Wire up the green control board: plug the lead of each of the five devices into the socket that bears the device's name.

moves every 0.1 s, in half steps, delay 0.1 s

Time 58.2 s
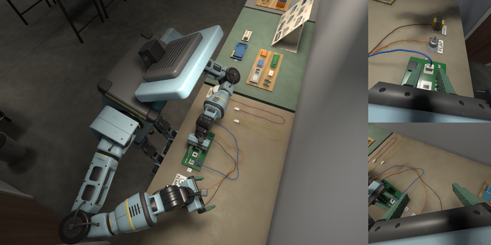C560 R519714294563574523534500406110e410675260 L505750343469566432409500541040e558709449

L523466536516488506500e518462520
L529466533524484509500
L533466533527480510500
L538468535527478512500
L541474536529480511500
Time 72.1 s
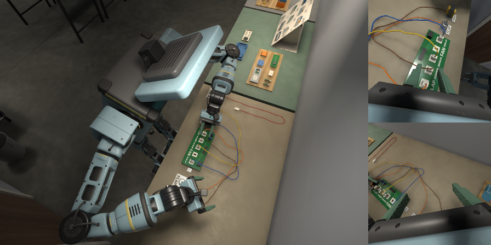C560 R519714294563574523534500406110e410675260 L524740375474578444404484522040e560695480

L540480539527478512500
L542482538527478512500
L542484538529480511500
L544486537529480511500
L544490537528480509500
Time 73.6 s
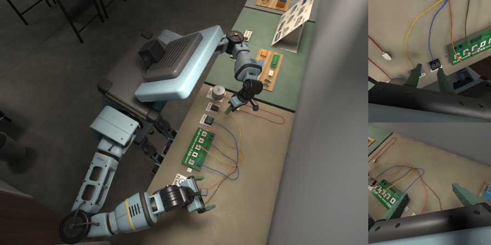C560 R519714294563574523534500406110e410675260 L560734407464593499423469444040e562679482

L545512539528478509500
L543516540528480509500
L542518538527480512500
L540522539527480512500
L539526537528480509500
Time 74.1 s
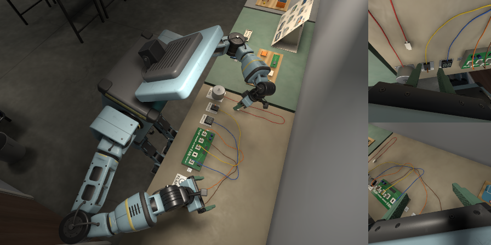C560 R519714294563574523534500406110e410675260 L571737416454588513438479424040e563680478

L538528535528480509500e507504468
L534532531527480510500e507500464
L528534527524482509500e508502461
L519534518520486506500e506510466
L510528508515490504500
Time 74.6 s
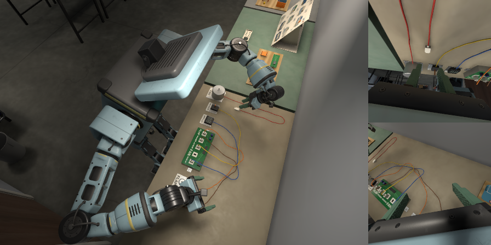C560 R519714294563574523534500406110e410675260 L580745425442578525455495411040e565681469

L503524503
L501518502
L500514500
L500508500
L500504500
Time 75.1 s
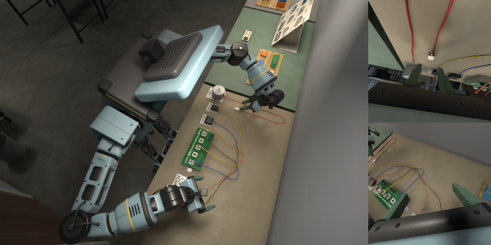C560 R519714294563574523534500406110e410675260 L582751427439575527459500409040e566685465

hold
hold
hold
L493514503500498500488
L484530508501496502500
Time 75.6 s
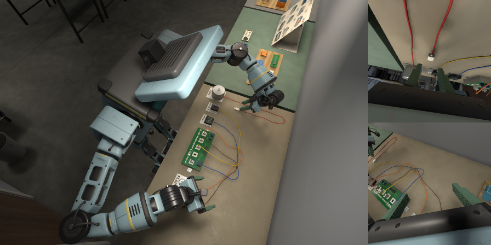C560 R519714294563574523534500406110e410675260 L581752427439575527459500409040e566685465

L482538508
L485536505501498502500
L490530502
L493522503
L496516502
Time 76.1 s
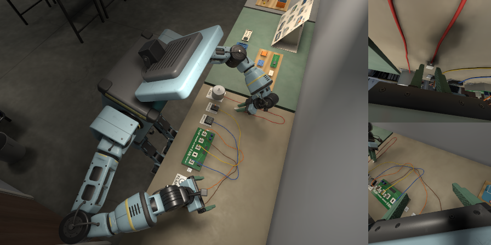C560 R519714294563574523534500406110e410675260 L577761428438574526461500408028e564690467

L500510500
hold
L500502500
L500500500500500500472
hold
hold
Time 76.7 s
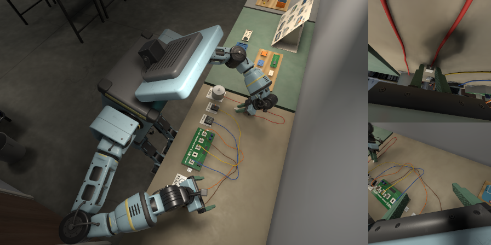C560 R519714294563574523534500406110e410675260 L577763428438574526461500408028e564690466

hold
hold
L498490501
L498474501497500499500
L496454502487502500500
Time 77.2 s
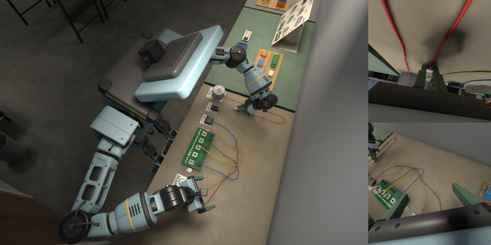C560 R519714294563574523534500406110e410675260 L577762429438574526461500408017e564690467

L493444503477504502500
L493462503483504501500
hold
hold
hold
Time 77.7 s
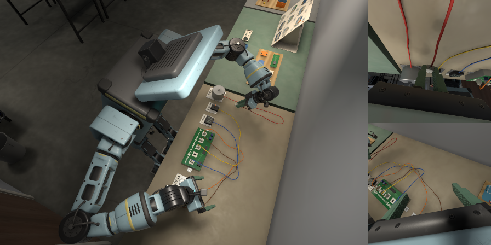C560 R518714294563574523534500406110e410675260 L576752429438577519459489409017e564685475

hold
L493478503487502500500
L486454504475506498500
L478440501469508499500
L470438496467510500500
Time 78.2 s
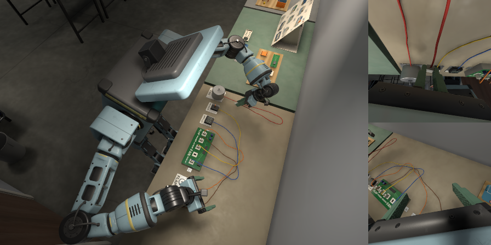C560 R519714294563574523534500406110e410675260 L574746429439579511456479413017e561682484

L463438491464510499500e478474557
L457442483464512499500
L452448474466512498500
L450454468466512498500
L449460462465512496500
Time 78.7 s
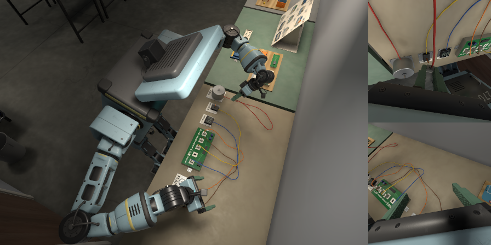C560 R518714294563574523534500406110e410675260 L564732426441580494448456427017e557678494

L448466454466512494500
L447474447466514494500
L448480445466514494500
L450486444467514491500
L451490441468516488500e505502491
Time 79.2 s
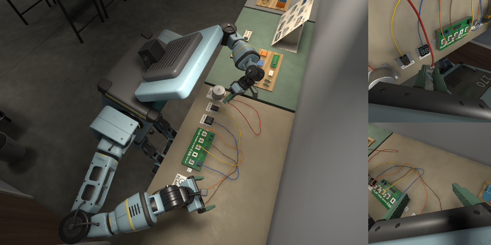C560 R519714294563574523534500406110e410675260 L550723413443579475437439452017e554678499

L449494438468516488500e508504485
L451496437470516487500e511510482
L453502436469516486500e513516472
L454504435471516485500e515516471
L454508435473516484500e517516466
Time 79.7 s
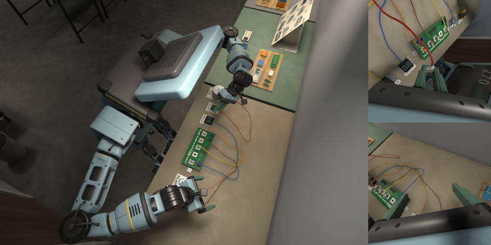C560 R519714294563574523534500406110e410675260 L536722396448576461424438481017e557680494

L456512434472516482500
L459514435471516480500
L459518435473516480500
L462520436475514479500
L462524436476514478500
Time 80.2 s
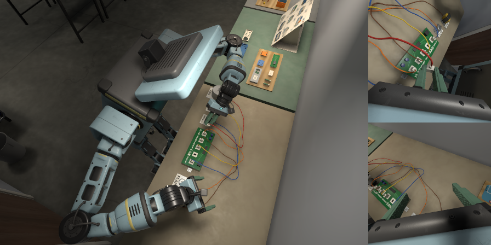C560 R519714294563574523534500406110e410675260 L524725378454573449413451509017e561686482

L462526438476516478500e512520441
L465530439477516475500
L469534442477514475500
L470536445477514475500
L475540452479512474500
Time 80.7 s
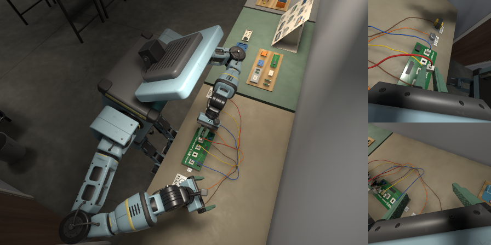C560 R519714294563574523534500406110e410675260 L513734359462569439408478533017e564695462

L481542458483510477500
L487538471487508482500
L492532482491504486500
L497524493
L499522498e497506499
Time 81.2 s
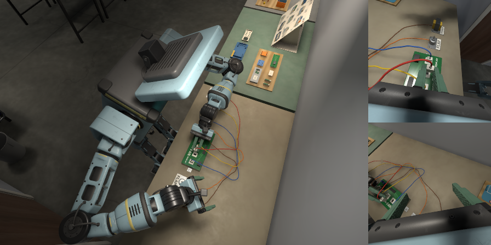C560 R519714294563574523534500406110e410675260 L509744351469567433409499541017e561704456

L500514500
L500508500500502500500
hold
L500502500500500500500
L500500500
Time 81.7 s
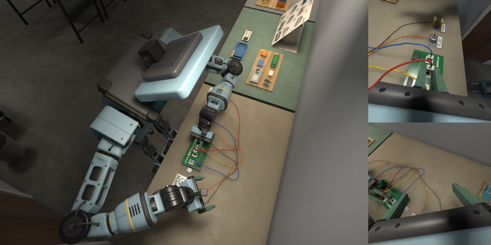C560 R519714294563574523534500406110e410675260 L509747351469567433409499542017e561704456

hold
hold
hold
L500510500
L500522500
L500524500
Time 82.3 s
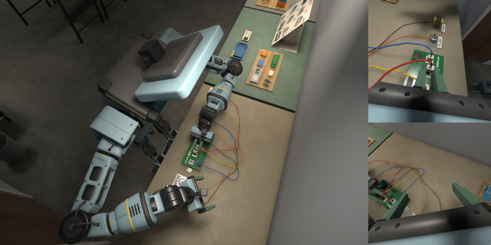C560 R519714294563574523534500406110e410675260 L509748351469567433409499541017e561705456

L500518500
L500514500
L500514500
L500516500
L500520500502500499500
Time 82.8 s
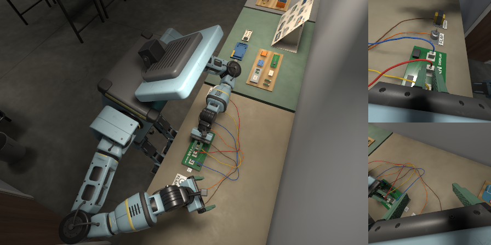C560 R519714294563574523534500406110e410675260 L509753350469568433409499542017e559707456

L498526501504500498500
L500532500506498499500
L500530500
L500522500
L500512500500498500500
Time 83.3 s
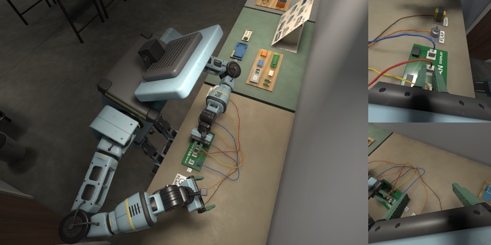C560 R518714294563574523534500406110e410675260 L509755350469569434409500542017e559708455

L500504500498498501500
L500500500
L500496500
L500496500496498502500
hold
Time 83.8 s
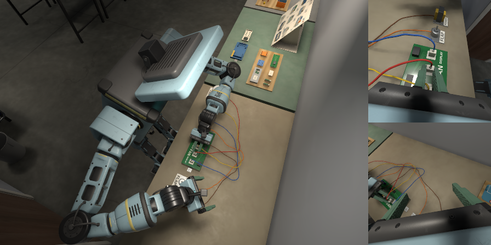C560 R519714293563574523534500406110e410675260 L509755350469569434409500542017e559708455

hold
L500496500496500502523
hold
hold
hold
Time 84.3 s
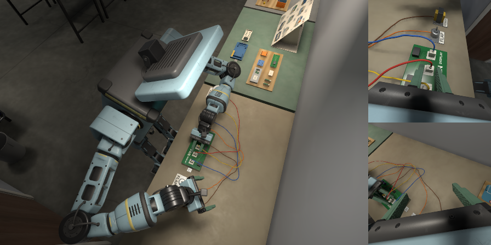C560 R519714294563574523534500406110e410675260 L509754351469568434409500542037e559708456

L503492505e503490507
L509478520e510476522
L520460535500494500500
L532448545503486501500
L542442549503480501500
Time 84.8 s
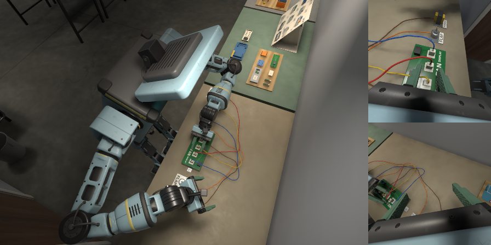C560 R519714294563574523534500406110e410675260 L511749355470568433408500540040e561704461

L553442553503476501500
L564446552502472499540e497456574
L568450552502472499540
L573454552504472500540
L575458553504472500540
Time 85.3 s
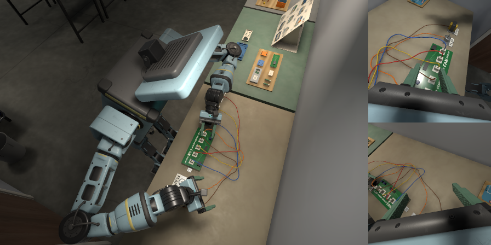C560 R519714294563574523534500406110e410675260 L528732370488569429401499515061e559691484

L577460552504472498540
L578462554502472499528
L578464554503472501500e471460562
L578466554504472500500e472462553
L576466551504472498500e473470546
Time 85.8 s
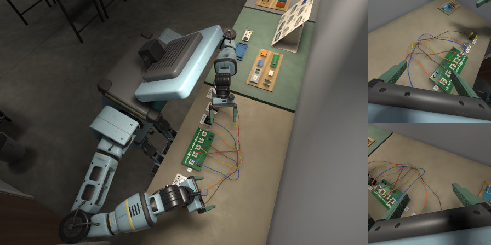C560 R519714294563574523534500406110e410675260 L550722385507571430401499488110e552681502

L573470548504474498500
L564474543502476499500
L554478536502480499500
L533486524502488499500
L516494510
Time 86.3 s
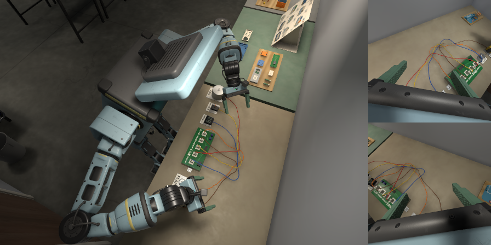C560 R519714294563574523534500406110e410675260 L566715396522573435405500468110e547677509

hold
hold
hold
hold
hold
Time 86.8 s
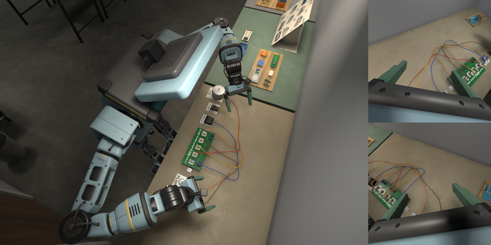C560 R519714294563574523534500406110e410675260 L568714398523573436406500466110e546677510

hold
hold
hold
hold
hold
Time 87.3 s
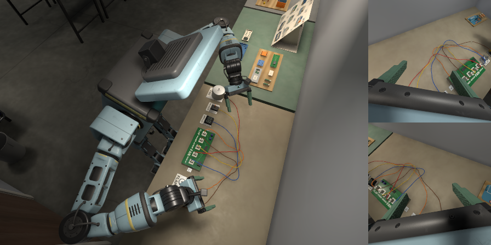C560 R519714294563574523534500406110e410675260 L568714398523573436406500466110e546677510

done
